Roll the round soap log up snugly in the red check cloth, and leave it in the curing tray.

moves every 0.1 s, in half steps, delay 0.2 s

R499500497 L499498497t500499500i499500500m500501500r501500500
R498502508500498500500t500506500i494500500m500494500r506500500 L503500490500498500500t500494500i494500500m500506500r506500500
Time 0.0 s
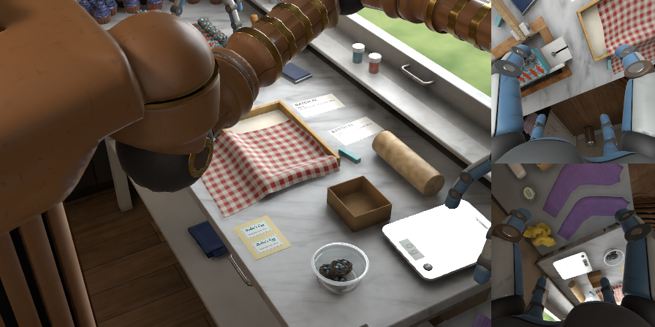C537 R595666430500600500429500570195t500390679i609500679m500609679r391500679e536602514 L469673635500600500572500430195t500610679i610500679m500390679r390500679e366616623

R496506523501496498500t500512500i489500500m500489500r511500500 L510504483500492500500t500488500i488500500m500512500r512500500
R492512548501494498500t500511500i489500500m500489500r511500500 L520510472500486500500t500489500i488500500m500512500r512500500
R488518576502490497500t500508500i489500500m500489500r511500500 L530516459500480500500t500492500i489500500m500511500r511500500
R486522595500488496500t500506500i489500500m500489500r511500500 L535520449500474500500t500495500i489500500m500511500r511500500
R485522601500486496500t500505500i489500500m500489500r511500500 L539522446501470498500t500495500i489500500m500511500r511500500
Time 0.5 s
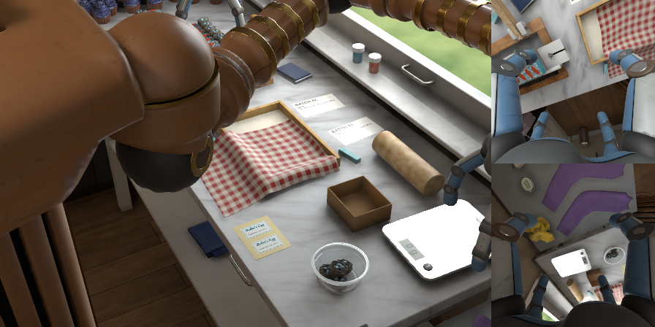C537 R594668436501600500427500568178t500401679i599500679m500599679r401500679e532603518 L472674632500600499576500435177t500599679i598500679m500402679r402500679e368616623

R484524603502486497500t500506500i489500500m500489500r511500500 L540522444501470498500t500494500i489500500m500511500r511500500
R485524601502486497500t500507500i489500500m500489500r511500500 L541520443500472500500t500493500i489500500m500511500r511500500
R486524602503486495500t500508500i489500500m500489500r511500500 L540522444500478500500t500492500i489500500m500511500r511500500
R486524602503486495500t500508500i489500500m500489500r511500500 L541526447500482500500t500491500i488500500m500512500r512500500
R484524603502486497500t500509500i489500500m500489500r511500500e425528524 L541528454501488498500t500491500i488500500m500512500r512500500e551524503
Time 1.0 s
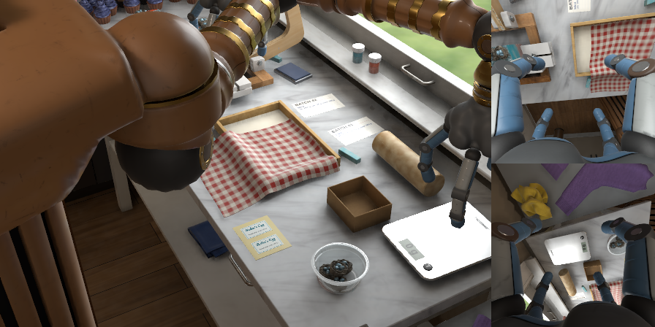C537 R590675468505600501418504557148t500413679i581500679m500581679r419500679e509608531 L484681616500600500592500460148t500588679i580500679m500420679r420500679e379618624

R486524604502486497500t500509500i490500500m500490500r510500500 L541530459t500491500i488500500m500512500r512500500
R486526602505486496500t500509500i495500500m500495500r505500500 L540532461t500491500i488500500m500512500r512500500
R485524601505486496500t500509500i496500500m500497500r503500500 L539532462t500491500i488500500m500512500r512500500
R485524601503486495500t500504500i499500500 L542532462t500489500i488500500m500512500r512500500
R485524601503486495500t500505499i488500498m500488498r512500498 L540532461t500488500i488500500m500512500r512500500
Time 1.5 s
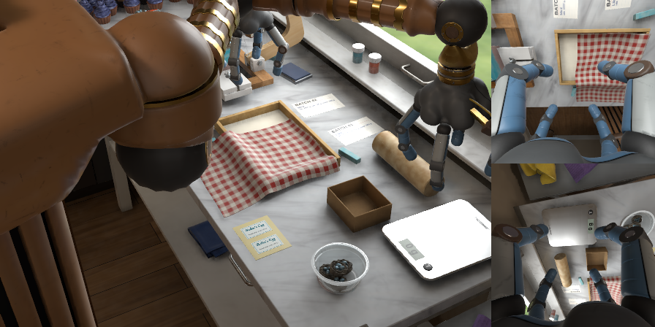C537 R587682498509600503411507545121t500427679i567500679m500567679r433500679e487614538 L495690604500600500594500467116t500573679i562500679m500438679r438500679e392623624

R486524600503486495500t500502500i499500500m500499500r501500500 L539532462500500500500t500488500i489500500m500511500r511500500
R486528595503490495500t500505499i496500499m500496499r504500499 L541532463t500487500i494500500m500506500r506500500
R488532587505494496500t500502500i505500500m500505500r495500500 L538530464t500487500i496500500m500504500r504500500
R491532577505496496500m500503500r497500500 L532526467t500498499i497500499m500503499r503500499
R491534573503498495500 L523518476t500494497i488500496m500512496r512500496
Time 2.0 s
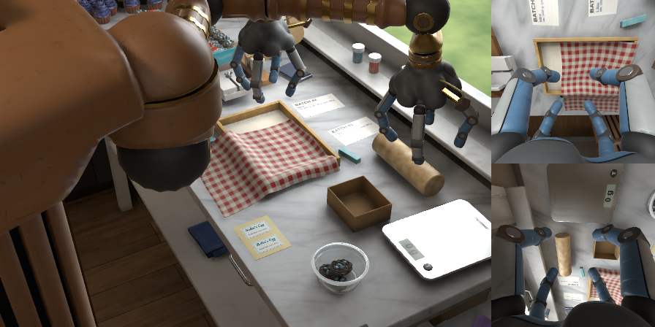C537 R583690527513599505407510535109t500434679i562500678m500562678r438500678e472619539 L507700595499600500594501467082t500554679i547500679m500453679r453500679e405627621

R491536573503500495500e482532499 L513510484t500496500i499500500m500501500r501500500
R491534570505500496500e485534498 L507502492t500494500i495500499m500505499r505500499
R491532566505500496500 Lt500489498i488500496m500512496r512500496
R494526552503500495500 Lt500500501i504500501m500496501r496500501
R497518535
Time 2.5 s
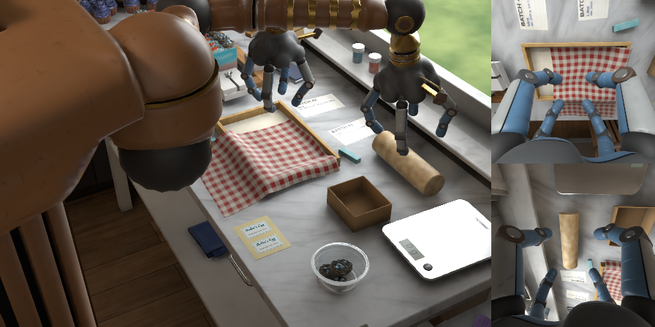C537 R581700548517598507407513534111t500434679i565500678m500565679r435500679e465626539 L511704591500600500594500467066t500545678i540500677m500460677r459500677e411630620

R497508517 Lt500505502
hold
hold
hold
R501500498 L499500497
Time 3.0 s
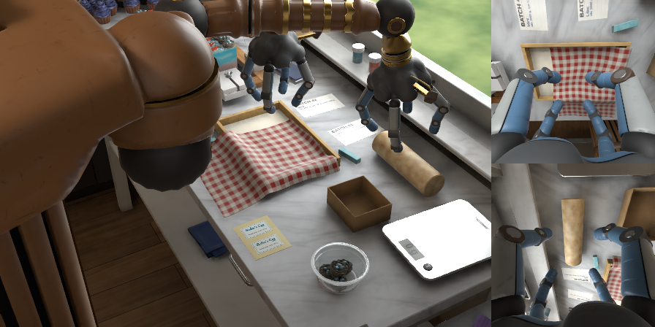C537 R580704556519598508407515534111t500434679i565500678m500565679r435500679e463629539 L511704591500600500594500467071t500546679i545500679m500455679r455500679e411630620

hold
hold
R500498496 L498498495
hold
hold
L500500496
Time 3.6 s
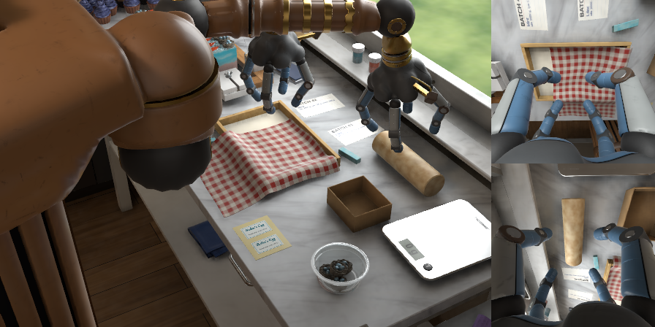C537 R580704556519598508407515534111t500434679i565500678m500565679r435500679e463629539 L511704590500600500594500467071t500546679i545500679m500455679r455500679e411630620

L502510497
L501524498
L501546498e500538496
L501564498
L499568497
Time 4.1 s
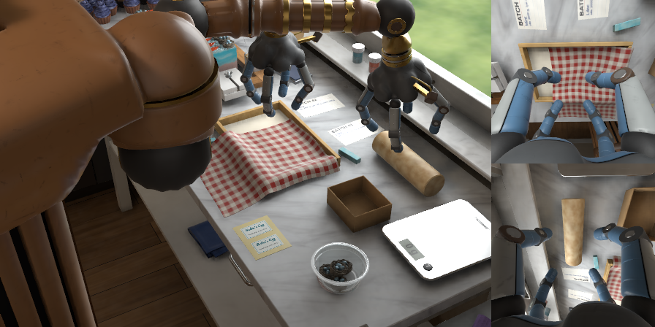C537 R580704556519598508407515534111t500434679i565500678m500565679r435500679e463629539 L511706590500600500594500467071t500546679i545500679m500455679r455500679e412631620

L499562497
L502552497501500498500
L500540496
L499526497
L499516497
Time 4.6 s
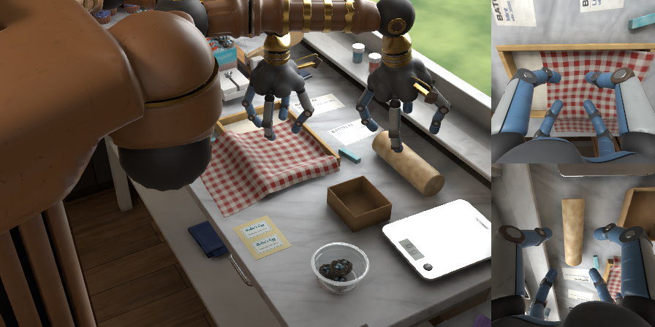C537 R580704556519598508407515534111t500434679i565500678m500565679r435500679e463629539 L511725590500600500594500467071t500546679i545500679m500455679r455500679e412642618

L499506497
hold
L501498498
hold
hold
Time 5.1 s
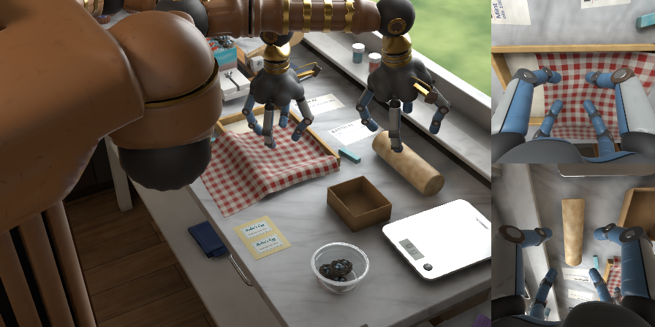C537 R580704556519598508407515534111t500434679i565500678m500565679r435500679e463629539 L511729590500600500594500467071t500546679i545500679m500455679r455500679e412644617

hold
hold
L500496496
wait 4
L499502497
L499504497
L499504497
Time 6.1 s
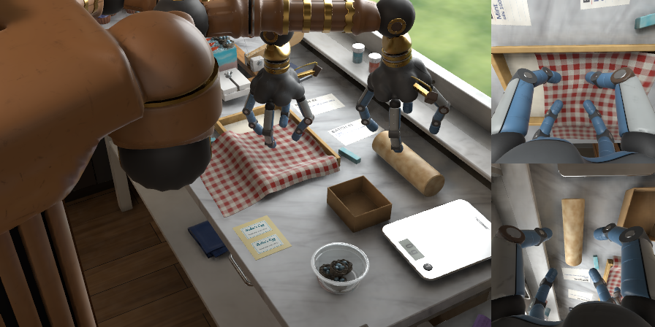C537 R580704556519598508407515534111t500434679i565500678m500565679r435500679e463629539 L511729590500600500594500467071t500546679i545500679m500455679r455500679e412644617

L501504498
L501504498
L499502497
L499502497
L499504497
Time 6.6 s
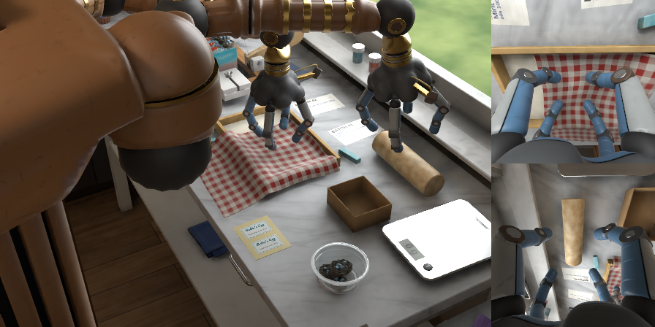C537 R580704556519598508407515534111t500434679i565500678m500565679r435500679e463629539 L512731590500600500594500467071t500546679i545500679m500455679r455500679e412645617

L499504497
L496502503
L492502510500498500500
L489504515500496500500
L488504518500496500500
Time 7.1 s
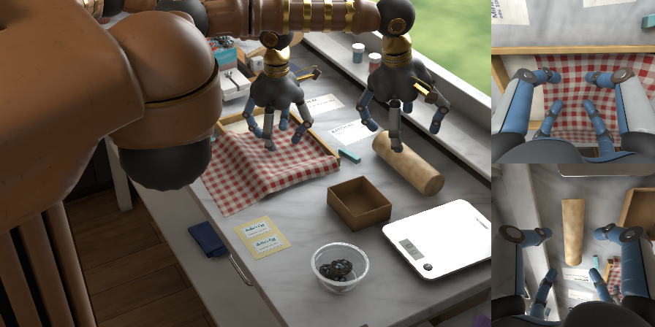C537 R580704556519598508407515534111t500434679i565500678m500565679r435500679e463629539 L511732591500600500594500467071t500546679i545500679m500455679r455500679e412645617

L488504521500496500500
L488504521500496500500
L489502519500496500500
L491502516m501498501
L495502509500498500500i502500501
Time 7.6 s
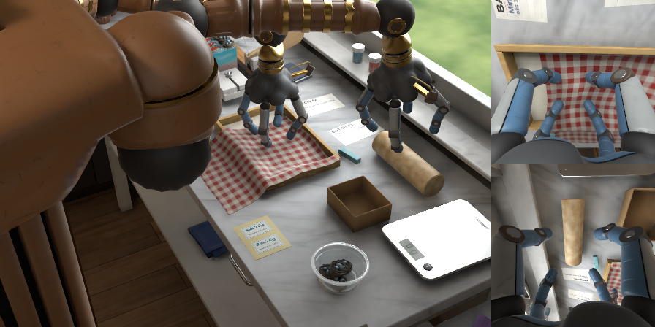C537 R580704556519598509407515534111t500434679i565500678m500565679r435500679e463629539 L508732597500600499596500471070t500546679i545500678m500456678r455501679e407645618

hold
Li502499501m501497501
hold
Li503499501r499499501
R501502498t500496500i504500500m500505500r495500500 L498498499m501497501
R502510497 L498490499
R505522496t500497500 L497476498m500498501
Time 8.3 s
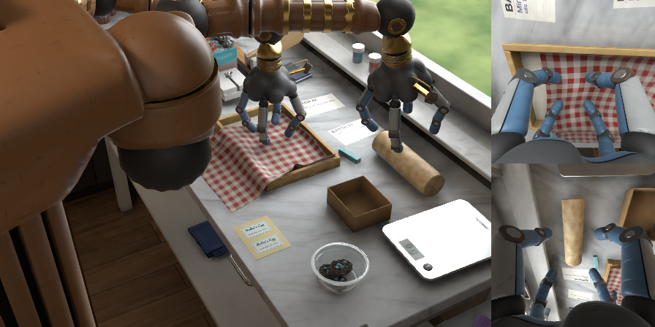C537 R580704556519598508407515534111t500434679i565500678m500565679r435500679e463629539 L507732599500600499596500472071t500546679i545500679m500455678r454500679e406645619

R509532496503500499500 L495460497503500499500i499500500m499501500r501500500
R512540495 L491450495
R512546495 L486450492500498500500r501501499
R511546497 L474456493499494502500t500498499i498500499m500503499r503501499
R510542499 L459464491499490502500t500494499i493500498m500508498r508500498
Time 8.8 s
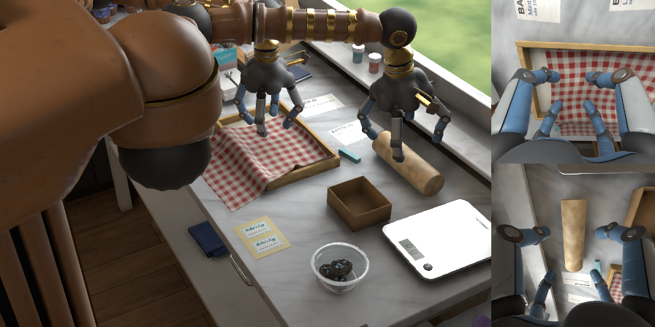C537 R582711556519598509407515534120t500430679i569500678m500570679r430500679e465633539 L506725599501600501596500472073t500546679i546500679m500453679r454499680e404641620

R507538499 L447470489500488500500t500497500i497500500m500503500r502500500
R506536501 L441472488500488500500t500497499i495500499m500505499r505500499
R506534501 L439474487499486502500t500501501i501500501m500499501r498500501e451496505
R507532499 L439474487499486502500t500501500e451502502
R507526499 L441474488499486502500e449498501
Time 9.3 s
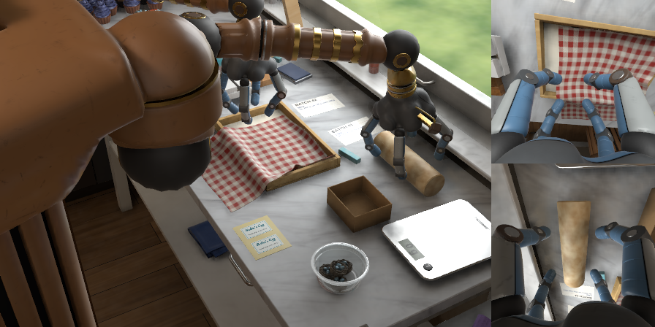C537 R585722556519598509407515534120t500430679i569500678m500570679r430500679e469639538 L496716597501600501598499480064t500542679i542500678m500458678r459500678e392636622

R504516497 L441476488499486502500
R502506497 L441476488499486502500
R499500497 L442476488499488502500
L453480490499490502500
L468486491499492502500
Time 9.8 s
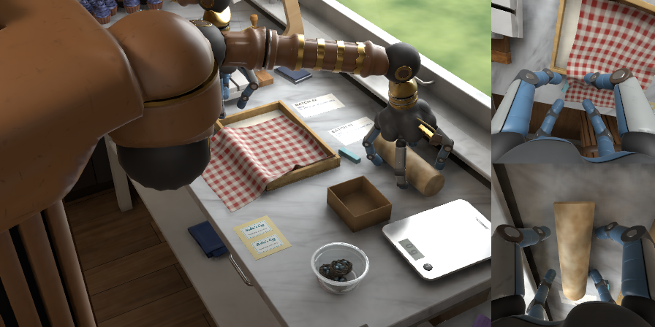C537 R586730557519598509407515534120t500430679i569500678m500570679r430500679e471642537 L477708595501600501600499495065t500543678i543500679m500458679r458500679e376634623

L482492495
L493496496
hold
hold
Rt500506500i494500500m500494500r506500500
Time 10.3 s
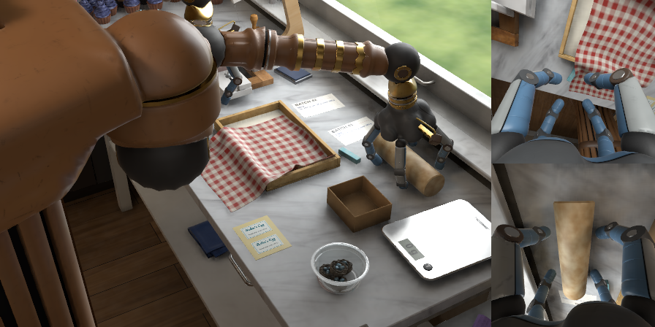C537 R586730557519598509407515534120t500430679i569500678m500570679r430500679e471642537 L469705593500600500600500500065t500543678i543500679m500458679r458500679e369632623

Rt500511500i489500500m500489500r511500500
Rt500512500i488500500m500488500r512500500
Rt500512500i488500500m500488500r512500500
Rt500512500i489500500m500488500r512500500
Rt500512500i489500500m500501500r512500500
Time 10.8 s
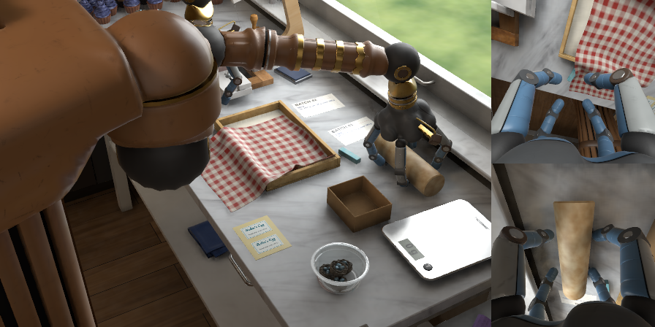C537 R586730557519598509407515534101t500440679i560500678m500561679r439500679e471642537 L468705593500600500600500500065t500543678i543500679m500458679r458500679e369632623

Rt500502499i498500499m500497499r502500499
R499500497t500507497i489499497m499487496r509501497
Rt500512495i481497493m499476493r516501494
Rt500514495i479498493m499477493r518502494
Ri481497494m497481494
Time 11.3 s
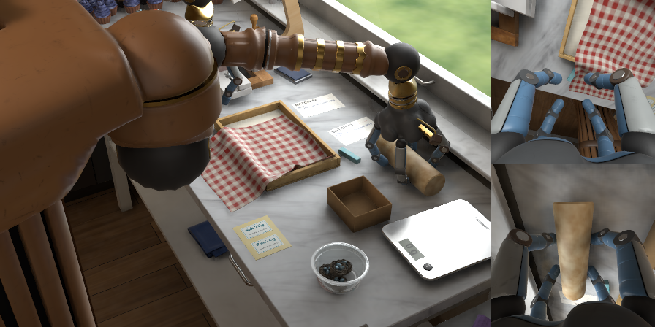C537 R586730557519598509407515534087t500448679i553502678m501554678r449499678e471642537 L469705593500600500600500500065t500543678i543500679m500458679r458500679e369632623

Ri482496495m495483495r517504495
Ri482494495
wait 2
Ri482493495m494483495r516505495
hold
R500492496i482492494m493483495r516506495
R498492495
Ri482491494
hold
Ri482490494m492483495r516507495
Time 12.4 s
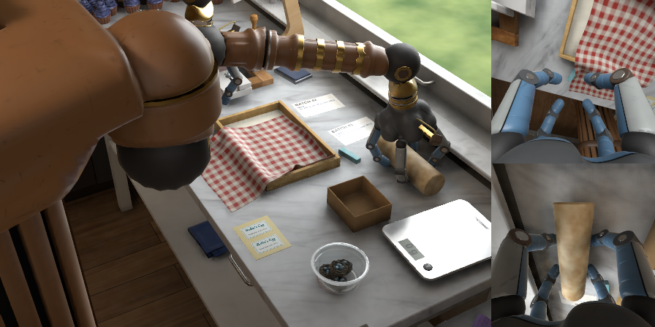C537 R586730556519598509407515534081t500449678i550503677m503550677r451498678e471642537 L469705593500600500600500500065t500543678i543500679m500458679r458500679e369632623

hold
R499488497500498500500
R496478495499498502500i482489494m491483495
R492462493
R490446494498500503500i482488494m490483495r516508495
R482442495497498505500
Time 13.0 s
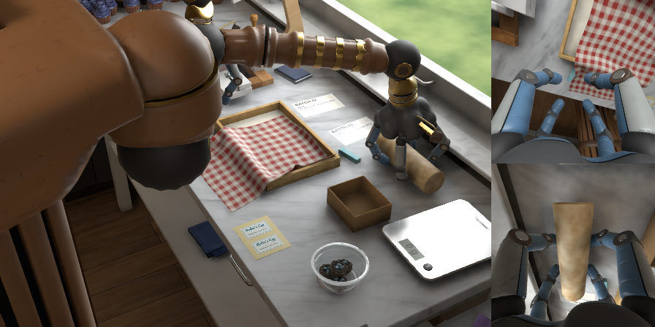C537 R586727556518598509407514533081t500449678i550502677m503550678r451499678e470641538 L469705593500600500600500500065t500543678i543500679m500458679r458500679e369632623

R475446495496494507500
R463452496495486509500i482487494e487484502
R454456497495480509500e483484502
R446462498492476510500e478478502
R444462498491474511500i482487494m489484495r516509495
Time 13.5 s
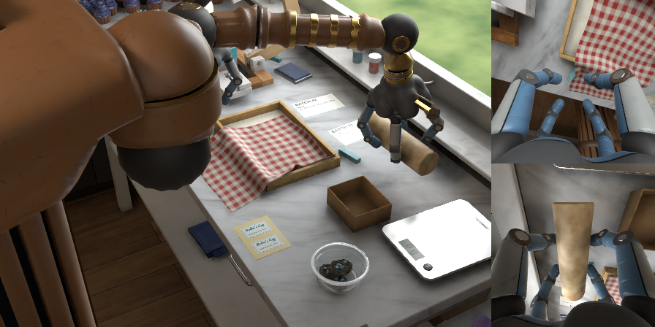C537 R578714556512599507404510526081t500449678i550502678m503550678r450498678e467634539 L469705593500600500600500500065t500543678i543500679m500458679r458500679e369632623

R444466498491476511500 L500498496
R449466497494478510500
R459474495495482509500m488484495
R472482496496488507500
R487488499497494505500
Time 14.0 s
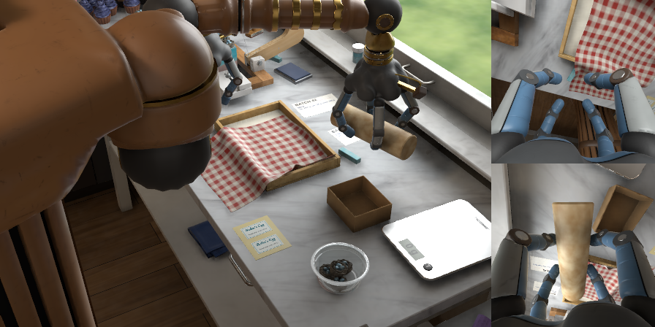C537 R563705556502600502400502503081t500449678i550502678m502550678r450499678e459628539 L469705593500600500600500500065t500543678i543500679m500458679r458500679e369632623

Rm487484495r517510495
R499496497500498500500
hold
hold
Rt501513496r517511494
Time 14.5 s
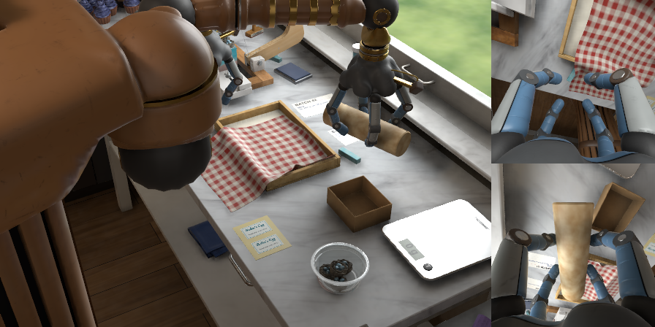C537 R560704556500600500400500498081t500449678i550502677m502550678r450498678e457626539 L469705593500600500600500500065t500543678i543500679m500458679r458500679e369632623

hold
hold
R500498496t501513496m486484494
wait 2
Rt501513496r517512494
hold
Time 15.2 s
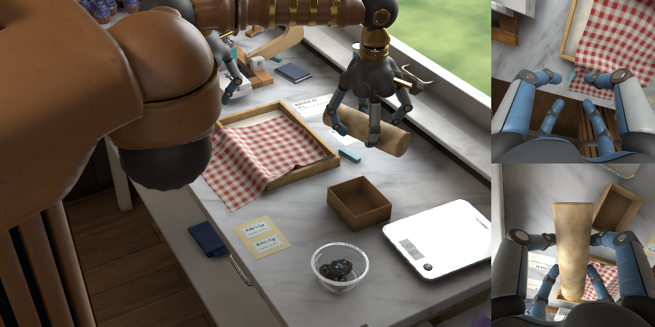C537 R560704556500600500400500498081t500449678i550502677m502550678r450498678e457626539 L469705593500600500600500500065t500543678i543500679m500458679r458500679e369632623

B500501499
B498507495
B494515490
Rt501513496r517513494 B491524483
B489532478
B487539473
B486544469
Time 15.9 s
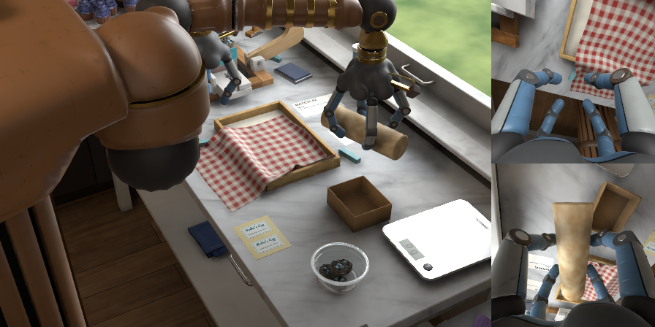C537 R558705554500600500400500501081t500449678i550502677m502550678r450499678e454626540 L467705594500600500600500497065t500543678i543500679m500458679r458500679e368632627

R501496498 B484548466
B483552464
B483554462
B483554462
B483552464
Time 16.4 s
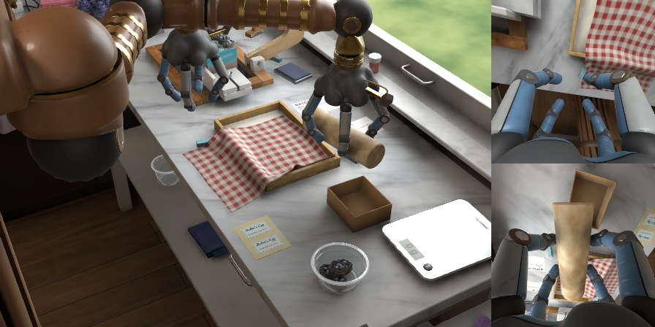C537 R545704548500600500401500513081t500449678i550502677m502550678r450499678e440626547 L460705599500600500599500485065t500543678i543500679m500458679r458500679e366632643

B484549466
B485545468
B487540472
B489533476
B491526482
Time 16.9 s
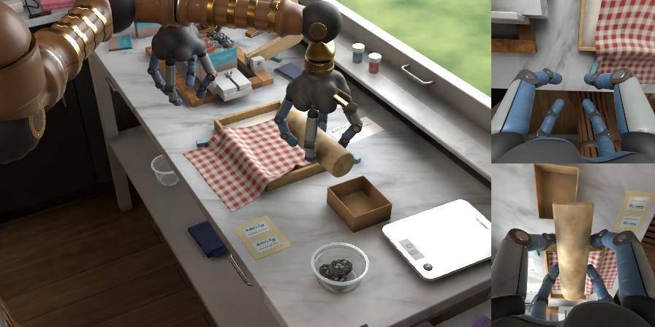C537 R530704543500600500404500527081t500449678i550502677m502550678r450499678e427626556 L453705605500600500596500471065t500543678i543500679m500458679r458500679e367632662

B494517488
B497508494
hold
hold
hold
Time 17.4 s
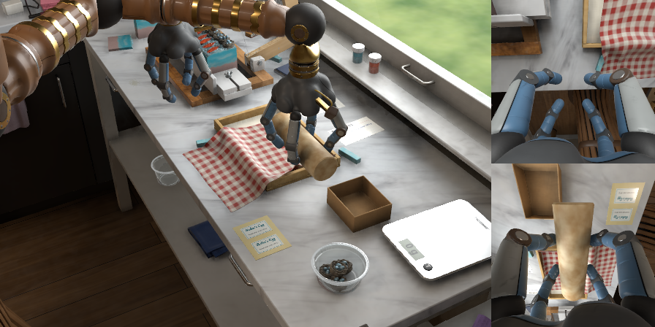C537 R523704541500600500406500533081t500449678i550502677m502550678r450499678e421626561 L450705608500600500594500466065t500543678i543500679m500458679r458500679e368632670

hold
hold
hold
hold
hold
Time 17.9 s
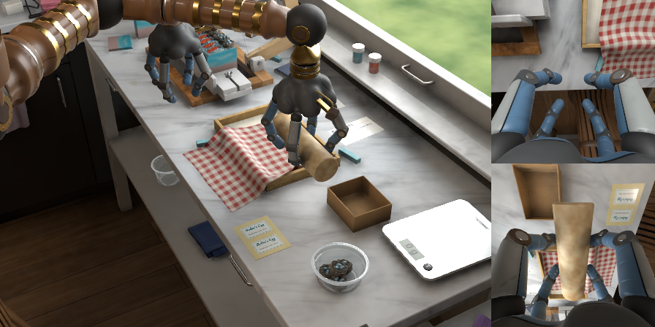C537 R524704541500600500406500533081t500449678i550502677m502550678r450499678e421626561 L451705608500600500594500466065t500543678i543500679m500458679r458500679e367632670

hold
R498496499
R492496510499500502500
R485498523498500503500
R476502544497500505500
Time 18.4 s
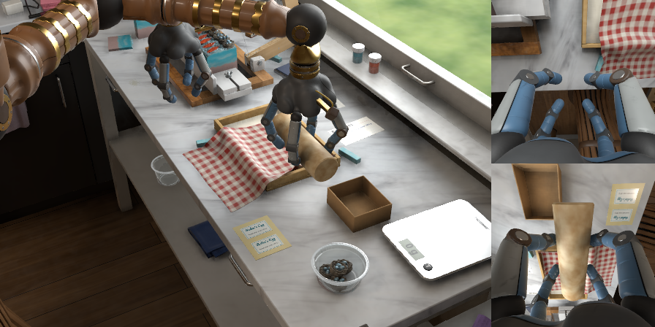C537 R524704541500600500406500533081t500449678i550502677m502550678r450499678e421626561 L451705608500600500594500466065t500543678i543500679m500458679r458500679e367632670

R469504560498500508500
R463506571497498510500
R461508574497498510500
R463512571497500510500
R467514564497500510500
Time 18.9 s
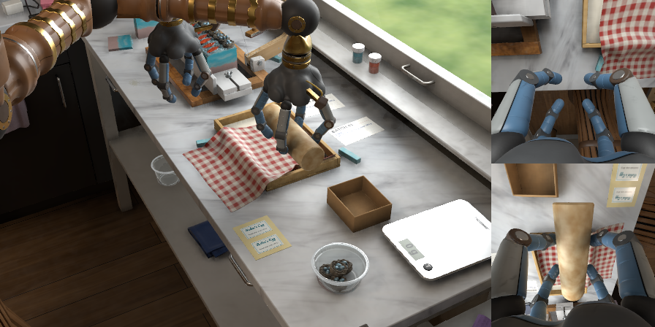C537 R517706555494600497406495533081t500449678i550502677m502550678r450499678e417626562 L451705608500600500594500466065t500543678i543500679m500458679r458500679e367632670

R472522555497498510500
R476532546497498510500
R481538535498500508500
R485540526499500506500
R489538516
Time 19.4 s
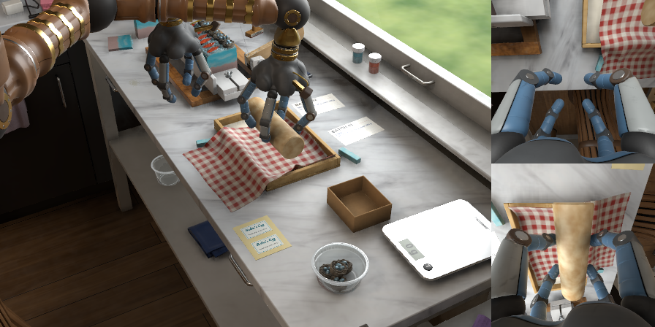C537 R508714573484598492406488532081t500449678i550502677m502550678r450499678e416629562 L451705608500600500594500466065t500543678i543500679m500458679r458500679e367632670

R493536508
R497530501
R499524497502500501500
R499512497
R497508496t501510497i487495496m496487496r514504496
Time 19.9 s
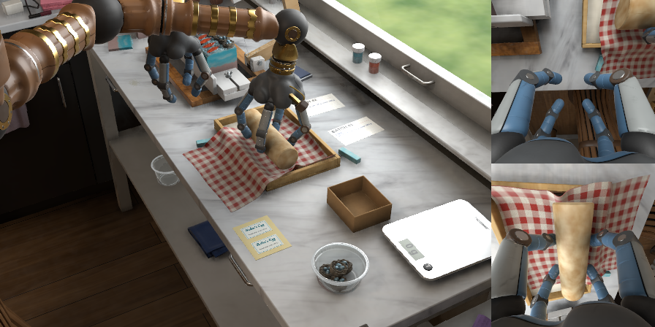C537 R505725578482598491406485532081t500449678i550502677m501550678r450499678e418635561 L451705608500600500594500466065t500543678i543500679m500458679r458500679e367632670

R497502496t500503499i495496499m497496499r505503499
Rt500499500i501500500m500501500r499500500
Rt500499500i501499500
Rt500498500i502499500m499502500r498501500
Rt500498500i502499500m499502500r498502500
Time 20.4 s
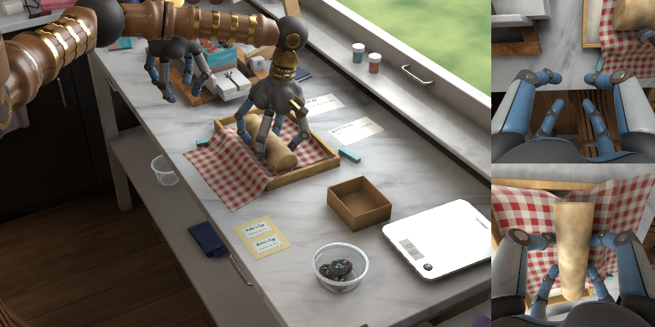C537 R505728578481598491407485532083t500448678i551503678m502551678r449497678e419636560 L451705608500600500594500466065t500543678i543500679m500458679r458500679e367632670

Rt500494500i506498500m499507500r493502500
Rt500491500i510497500m498510500r490503500
Rt500493500r491502500
Rt500497501i504499501m499504501r496501501
R499498497
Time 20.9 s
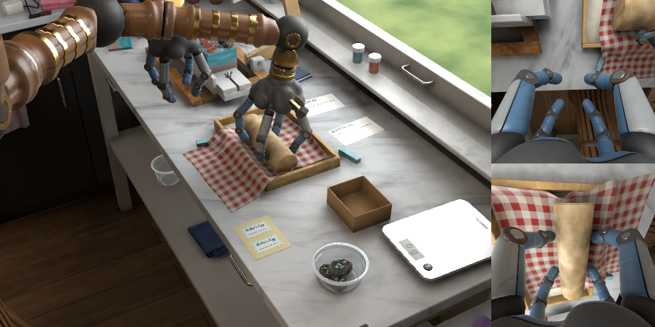C537 R505728578481598491407485532097t500441678i557501678m501558678r442499678e419636560 L451705608500600500594500466065t500543678i543500679m500458679r458500679e367632670

R499488497501500498500
R502476497
R502458497502500497500e495490502
R499446493503500495500t500503500i497500500m499497500r503500500
R491448479504500493500t500509500i492500500m499491500r509500500
